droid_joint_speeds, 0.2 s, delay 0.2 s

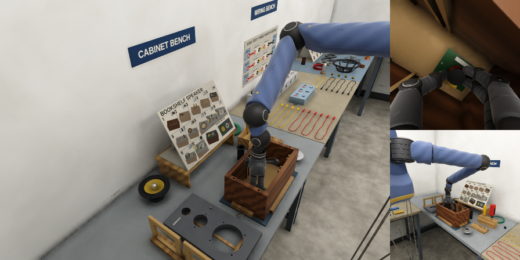R joints 85 35 -118 117 -63 -18 58, 581 -145 66, 1 1 -100, -35 94 1, 31, tips 0 -26 176, 15 26 178, -15 27 178. Torso joints 891. Base. Camera 437 629 890, 40 -73 -56, -90 -44 -6

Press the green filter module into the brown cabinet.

[0.00, 0.00, 0.00, 0.00, 0.00, 0.00, 0.00, 0.75, 0.000, -0.010, 0.000, 0.000, 0.009, 0.001, 0.000, 0.009, 0.001, 0.000, 0.000, 0.000, 0.00]
